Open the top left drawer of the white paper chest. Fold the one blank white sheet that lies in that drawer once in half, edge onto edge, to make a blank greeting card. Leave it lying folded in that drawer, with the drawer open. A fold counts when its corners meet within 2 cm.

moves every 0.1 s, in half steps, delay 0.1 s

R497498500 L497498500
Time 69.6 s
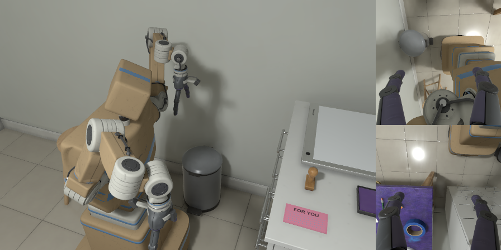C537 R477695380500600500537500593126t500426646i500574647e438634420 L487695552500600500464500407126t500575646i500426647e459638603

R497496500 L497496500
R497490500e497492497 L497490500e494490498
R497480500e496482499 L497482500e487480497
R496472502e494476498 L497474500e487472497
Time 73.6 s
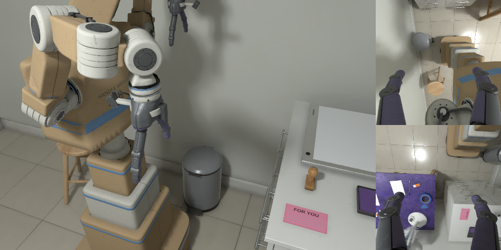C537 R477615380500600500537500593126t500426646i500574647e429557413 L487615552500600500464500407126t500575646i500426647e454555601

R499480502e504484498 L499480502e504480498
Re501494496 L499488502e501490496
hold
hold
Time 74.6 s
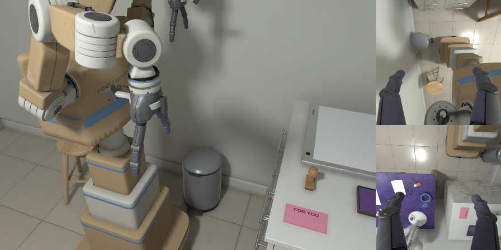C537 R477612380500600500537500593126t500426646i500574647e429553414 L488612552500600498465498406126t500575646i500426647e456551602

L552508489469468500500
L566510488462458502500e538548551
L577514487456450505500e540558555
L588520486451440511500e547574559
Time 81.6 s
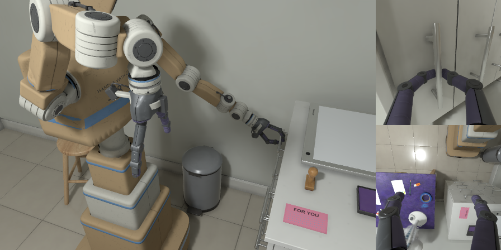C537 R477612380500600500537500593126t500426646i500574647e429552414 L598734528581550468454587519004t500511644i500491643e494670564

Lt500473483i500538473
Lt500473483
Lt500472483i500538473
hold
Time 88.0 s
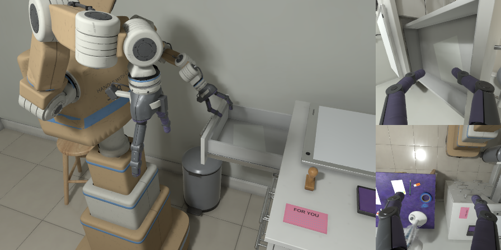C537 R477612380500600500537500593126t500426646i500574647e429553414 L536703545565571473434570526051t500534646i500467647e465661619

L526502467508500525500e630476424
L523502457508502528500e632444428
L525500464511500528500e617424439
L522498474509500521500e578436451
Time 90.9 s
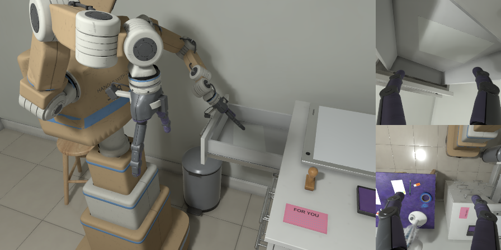C537 R477612380500600500537500593126t500426646i500574647e429552414 L551715542569573498484517597126t500575646i500426647e491653608

L538518483542488525500e490590355
L536514489539490538500e502556349
L530516502530496549500e518520368
L527518515519502555500
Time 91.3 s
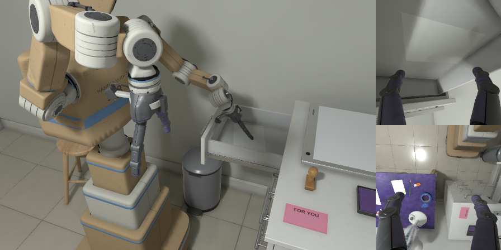C537 R477612380500600500537500593126t500426646i500574647e429553414 L559720540551582526478483596126t500575646i500426647e490672580

L524526528502514559500
L521530534486522559500
L518530531474526546500
L516524521466524531500
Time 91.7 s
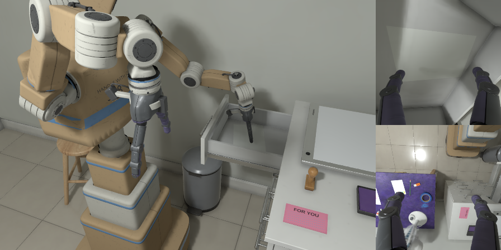C537 R477612380500600500537500593126t500426646i500574647e429552414 L564727546515596521498479598126t500575646i500426647e499666564

L512516513469518518500
L506508505478512507500
L502502501487506502500
L497498500494502500500
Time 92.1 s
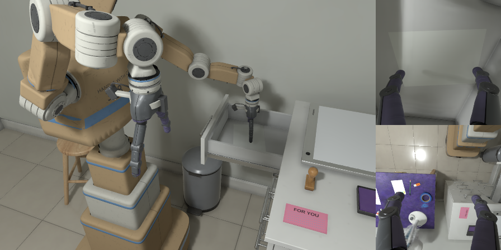C537 R477612380500600500537500593126t500426646i500574647e429552414 L566731548504600501512499599126t500575646i500426647e506657567

hold
hold
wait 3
L494496500
hold
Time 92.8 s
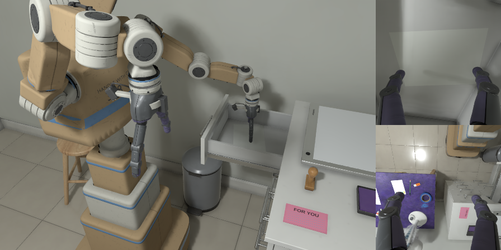C537 R477612380500600500537500593126t500426646i500574647e429552414 L566732548504600499512500599126t500575646i500426647e507657567

hold
hold
L496514502500500494500
L493532502499500492500
L493538502498500493500
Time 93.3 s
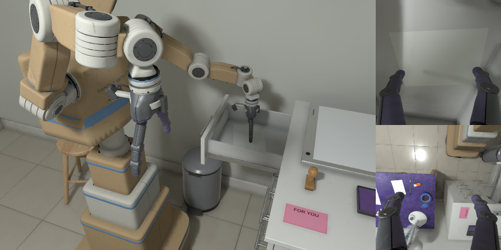C537 R477612380500600500537500593126t500426646i500574647e429552414 L566733548505600499512500599126t500575646i500426647e506658568

L496534502
L496528502
L496520502501500498500
L496514502
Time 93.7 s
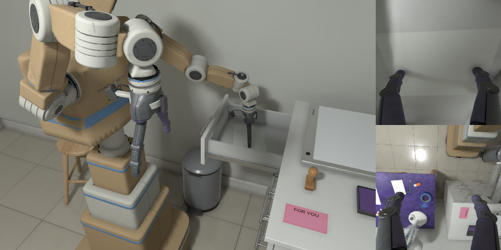C537 R477612380500600500537500593126t500426646i500574647e429552414 L566741548508600499512501599126t500575646i500426647e504660568

L493518502
L493518502t500499501
hold
hold
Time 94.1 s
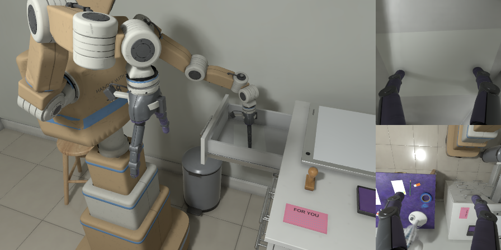C537 R476612380500600500537500593126t500426646i500574647e429553413 L566741548509600499512500599126t500575645i500426646e504660568

L492518504
Lt500496500i500499500
Lt500494501
Lt500489503i500512500
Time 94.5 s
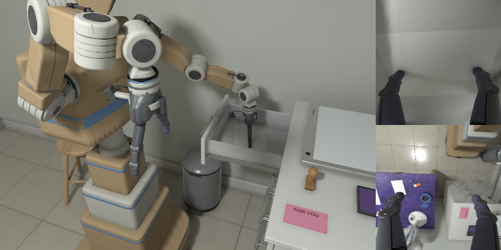C537 R477612380500600500537500593126t500426646i500574647e429553413 L566741548510600499512500599126t500575645i500425646e504660568

Lt500486504i500522504
Lt500482505i500529505
Lt500476507i500533505
Lt500482505i500548505
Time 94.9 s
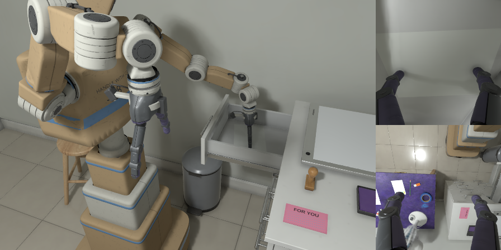C537 R477612379500600500537500593126t500426646i500574647e429553413 L566742548510600500512499599126t500575645i500426644e504660568

Li500549504
Li500548500
Li500548497
Lt500489502i500547494
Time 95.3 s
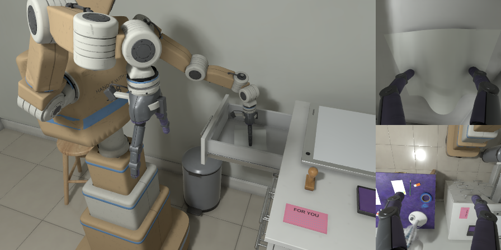C537 R477612379500600500537500593126t500426646i500574647e429553413 L567740547510599498512501599102t500567647i500449648e504659568

Lt500488502i500545490
Lt500488501i500534487
Lt500483502i500495500
Lt500476502i500475506
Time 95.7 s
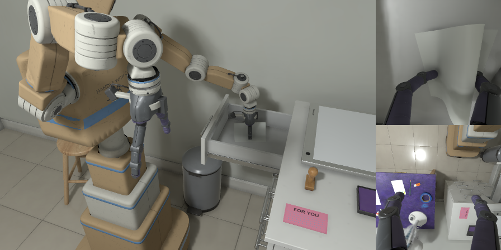C537 R477612380500600500537500593126t500426646i500574647e429553414 L567741548510599501512497599052t500563647i500494638e504660568

Lt500467501i500469508
Lt500463499i500478504
Lt500464496i500483503
Lt500468494
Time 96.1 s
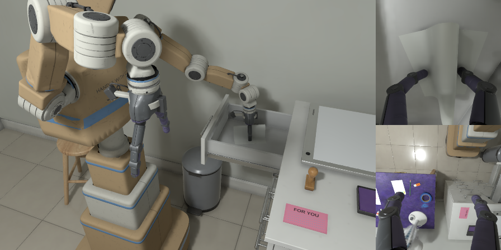C537 R477612380500600500537500593126t500426646i500574647e429553414 L567741549510599502512496599054t500542648i500471644e504660568

Lt500475492
Lt500487493
Lt500510499i500486504
Lt500520504i500480505
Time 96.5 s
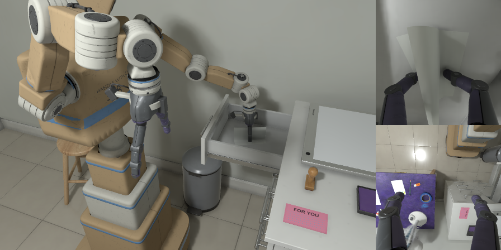C537 R477612380500600500537500593126t500426646i500574647e429553413 L567742548510600499512500599029t500517640i500471642e504660568

Lt500520505i500477505
Lt500519505i500474504
Lt500522504i500472502
Lt500523502i500473501
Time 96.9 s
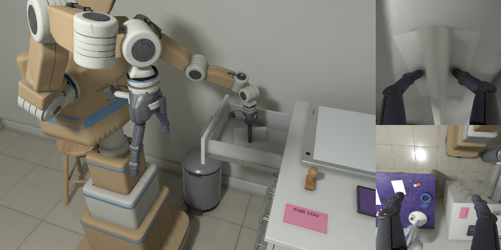C537 R477612380500600500537500593126t500426646i500574647e429553413 L567741548510600498512501599058t500535645i500460646e504659568

Lt500524501i500480501
Lt500523500i500499502
Lt500514500
hold
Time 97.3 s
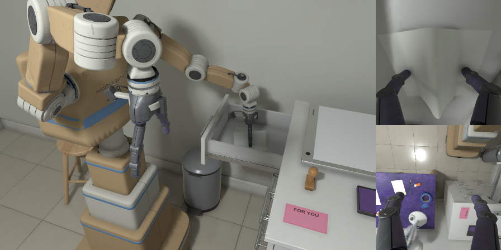C537 R477612380500600500537500593126t500426646i500574647e429553413 L567741547510600499512500599101t500556646i500438646e505659568

Lt500503500
Lt500505500
L488516505
L488514505
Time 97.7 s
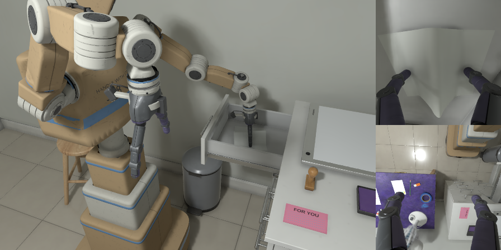C537 R477612380500600500537500593126t500426646i500574647e429553413 L567741547510600499512500599103t500558646i500438647e504659568

L488512508t500503500
L488510508
L489508507
L489506507
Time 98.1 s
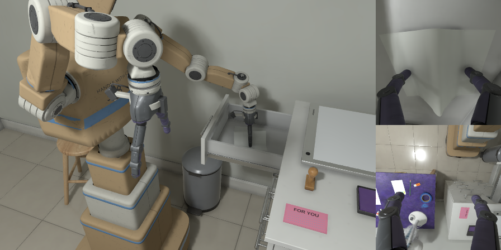C537 R477612380500600500537500593126t500426646i500574647e429553414 L566741547510600498512500599105t500559646i500438647e504660568

L490496505t500503500
L495484503t500504500
L500474500t500504500i500504501
L501472498
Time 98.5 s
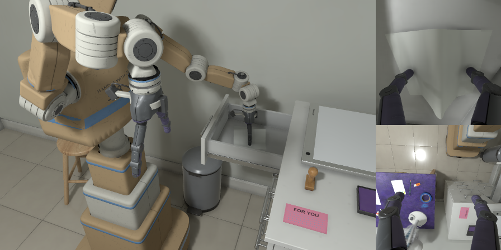C537 R477612380500600500537500593126t500426646i500574647e429553414 L566739548509600499512500599103t500563646i500444648e504660569

L500482500
hold
hold
hold
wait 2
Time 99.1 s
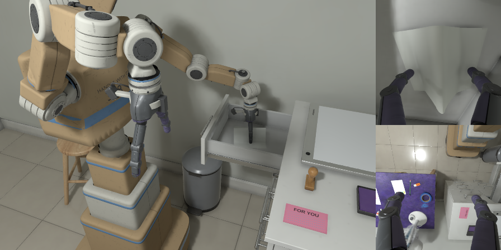C537 R477612380500600500537500593126t500426646i500574647e429552414 L567737548509600499512500599104t500565646i500444648e504659569

L496496499
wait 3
L497496500t500485500i500506498
L496492502
L497490503t500487500i500507499
L497492503t500494500i500510500
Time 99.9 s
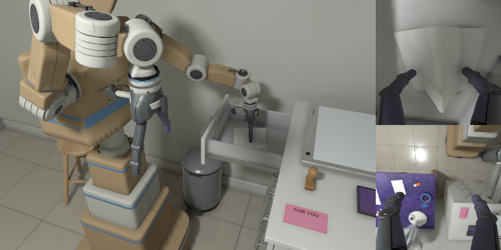C537 R477612380500600500537500593126t500426646i500574647e429552414 L567736548509600499512500599086t500552646i500449647e504659569

L497492503t500496500i500511500
L497490503t500495500i500511500
L497490503t500493500i500511500
L496492502t500492500i500512500
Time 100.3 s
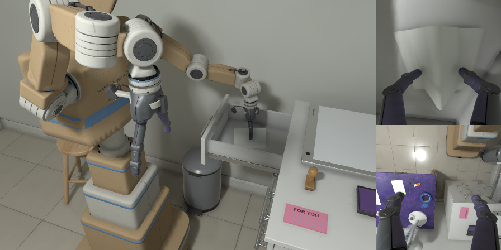C537 R477612380500600500537500593126t500426646i500574647e429552414 L567735549509600499512500599069t500546646i500460647e505659569

L496494502t500492500i500512500
L496494502t500489500i500513500
Lt500488500i500513500
Lt500488500i500513500
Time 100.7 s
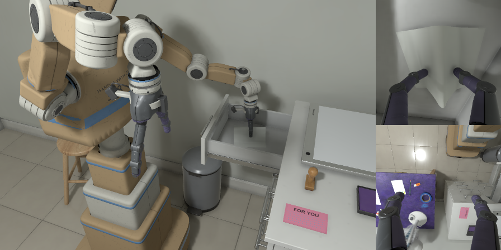C537 R477612380500600500537500593126t500426646i500574647e429552414 L567734549509600499512500599045t500535646i500474647e505659569

Lt500487499i500507499
L497494500t500487500i500507499
Lt500495500
L497494500t500488495i500524490
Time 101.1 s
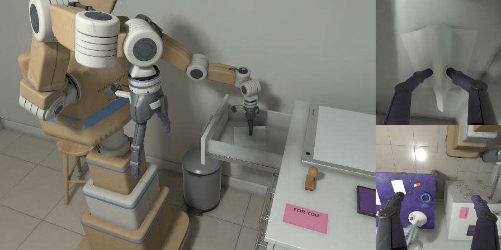C537 R477612380500600500537500593126t500426646i500574647e429552414 L567734549509600499512500599023t500522647i500482647e505659569

L496494499t500475487i500541477
L496492499t500469483i500545469
L496492499t500479489i500529480
L497492500t500483493i500524486
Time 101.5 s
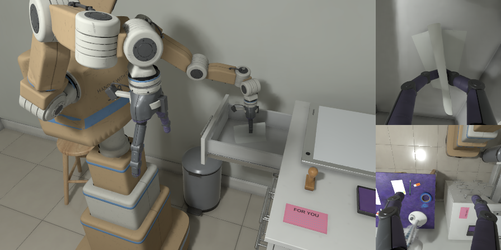C537 R477612380500600500537500593126t500426646i500574647e429552414 L567733549509600499512500599000t500513642i500498641e505659569

Lt500487495i500521489
Lt500489496i500518491
Lt500491497i500514494
Lt500494498i500509496
L496496502t500493498i500510496
L496494502t500482492i500524485
L494488500501502498500t500472483i500536471
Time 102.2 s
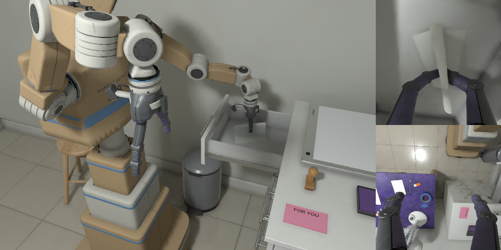C537 R477612380500600500537500593126t500426646i500574647e429552414 L567733549509600499512500599000t500514644i500498643e505659569

L491472498511508496500t500471483i500537470
L488456498522516493500
L486454498529518491500
L486462498531518492500
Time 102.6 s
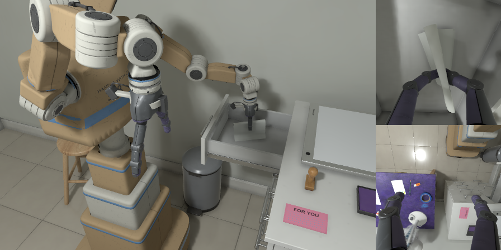C537 R477612380500600500537500593126t500426646i500574647e429552414 L566728549512599506518492598000t500513644i500498643e504660568

L487480500532516493500
L487496500533514492500
L486504498533512492500
R496498502 L485508496532510493500
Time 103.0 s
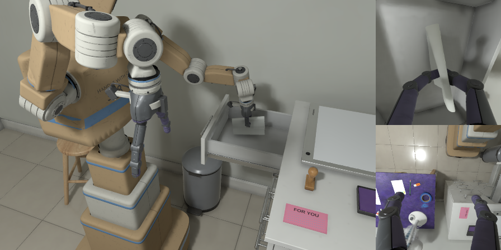C537 R477612380500600500537500593126t500426646i500574647e429552414 L564723549521594527528468590000t500513644i500499643e502663565

L483516480524508497500
L480524465514506499500
L478532458507502498500
L481534458
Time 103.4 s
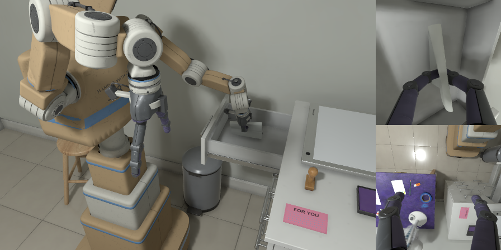C537 R477612380500600500537500593126t500426646i500574647e429552414 L561727545526587542532451581000t500513644i500499643e501663561

L483532462
L483530470
L488524477
L492514485
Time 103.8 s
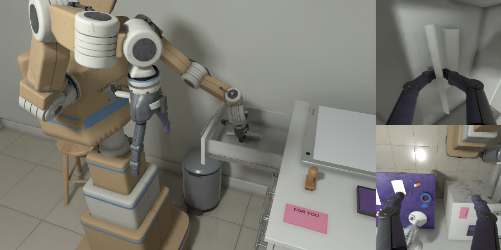C537 R477612380500600500537500593126t500426646i500574647e429552414 L558735537526586544531449580000t500513644i500499643e501662555

L494506492
hold
hold
hold
hold
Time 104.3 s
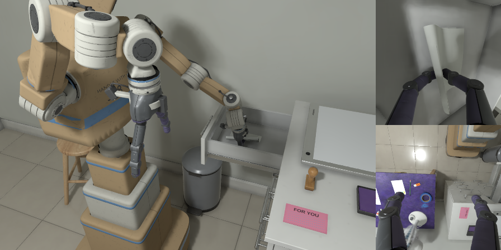C537 R477612380500600500537500593126t500426646i500574647e429552414 L557737535527586543531450581000t500513644i500499643e501662553

L497498503
L499498504
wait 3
L497494503t500475486i500532476
L497490500t500491495i500510492
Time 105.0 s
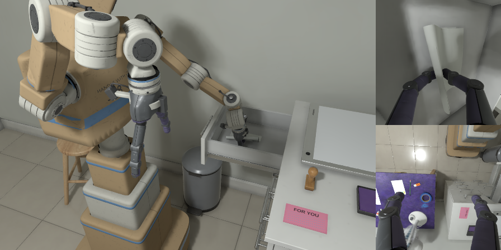C537 R477612380500600500537500593126t500426646i500574647e429552414 L557737535527586543531450581000t500513644i500499643e501662553

L495484496t500512501i500480502
L492478488496500502500t500520502i500469504
L488460480474496509500t500523503i500466504
L488444477451488514500t500516502i500476502
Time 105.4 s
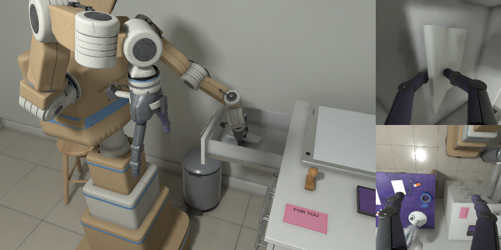C537 R477612380500600500537500593126t500426646i500574647e429552414 L556735534526587542532451581020t500522645i500485645e501662554

L495456493449460507500t500505500i500492500e489512507
L500478506460426498500t500499500i500500499
L501490511469404497500t500497500i500503500
L502494513473400498500
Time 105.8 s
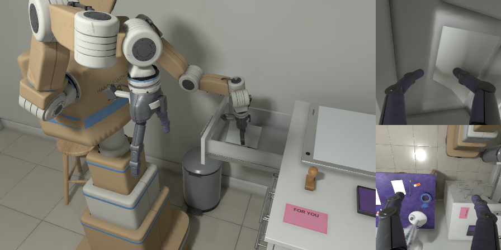C537 R477612380500600500537500593126t500426646i500574647e429552414 L555727531514597517506482598054t500536646i500465647e497666556

L502494513479400500500
L502494513480400502500
L502494513485410503500
L501494511486420504500
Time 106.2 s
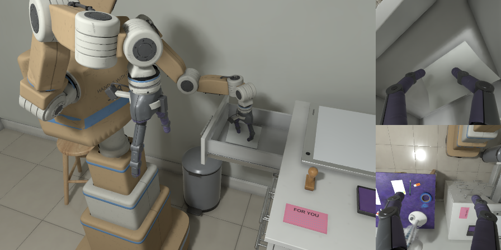C537 R477612380500600500537500593126t500426646i500574647e429552414 L556727533505600506437498578050t500534646i500467647e495668555

L501496508492438504500
L500496506495458503500
L499496504497478500500
hold
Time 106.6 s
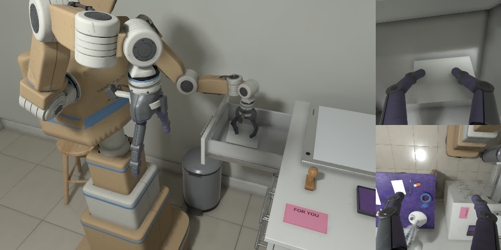C537 R477612380500600500537500593126t500426646i500574647e429552414 L557726534500600500408500539050t500534646i500467647e494669554

L497498500500500500500
hold
hold
L508512491500502500500
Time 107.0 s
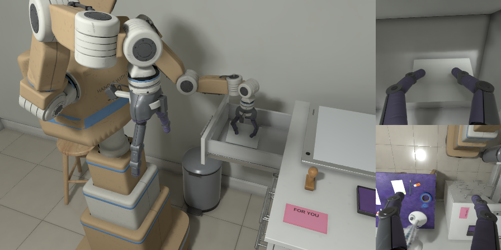C537 R477612380500600500537500593126t500426646i500574647e429552414 L557726534500600500407500536050t500534646i500467647e494669554

L519528484
L517536486501502498500
L509538492
L503534497
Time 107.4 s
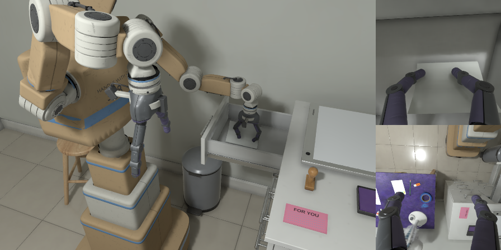C537 R477612380500600500537500593126t500426646i500574647e429552414 L560732532500600500407499538050t500534646i500467647e498665555

L502526501
L497526503
L497524500
L497522500
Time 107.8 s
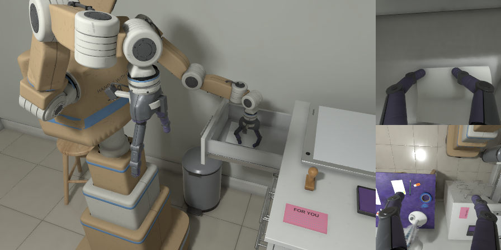C537 R477612380500600500537500593126t500426646i500574647e429552414 L561739531500600501407500538050t500534646i500467647e500663555

L496514502t500499500
L493498502
L493484502
L490476502
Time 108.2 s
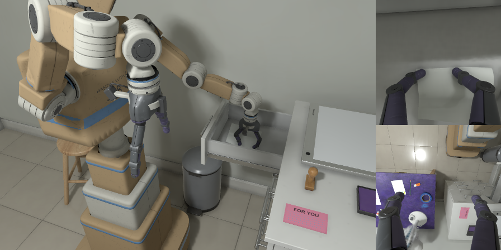C537 R477612380500600500537500593126t500426646i500574647e429552414 L561740531500600501407500538050t500534646i500467646e501662555

L483476504t500499500
L477488509
L474504512t500501500
L482518509t500501500
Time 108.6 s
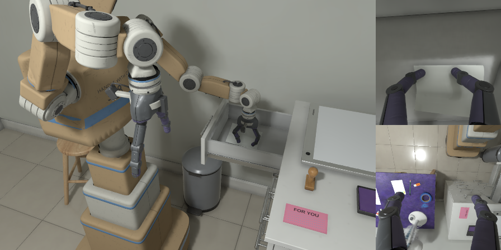C537 R477612380500600500537500593126t500426646i500574647e429552414 L558737532500600500407500538049t500533646i500467647e497667556

L493524502
L496520502
L497514503
L496500502
